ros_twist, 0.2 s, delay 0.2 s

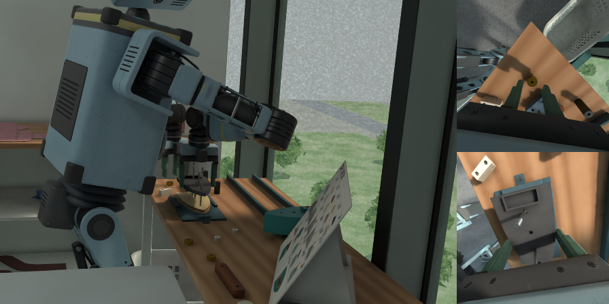R 241 -32 883, 0 0 -100, 98 -21 0, 88. L 263 234 846, 0 1 -100, 95 30 0, 38. Base. Camera -567 -1698 1394, 47 86 -21, 88 -47 6

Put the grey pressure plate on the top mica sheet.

right_twist: {linear: {x: -0.004, y: 0.001, z: -0.058}, angular: {x: 0.00, y: 0.00, z: 0.00}}
right_gripper: {position: 0.074}
left_twist: {linear: {x: 0.000, y: 0.000, z: 0.000}, angular: {x: 0.00, y: 0.00, z: 0.00}}
left_gripper: {position: 0.038}
cmd_vel: {linear: {x: 0.000, y: 0.000}, angular: {z: 0.00}}
